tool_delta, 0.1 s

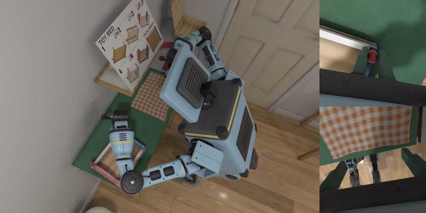R 131 998 777, 0 100 0, 40 0 92, 110. L -177 1087 467, -19 98 8, 42 0 91, 20. Base. Camera 1965, 5 86 50, 100 -6 0

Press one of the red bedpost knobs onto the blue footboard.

R500500500 L500500502500500500480 B500500500
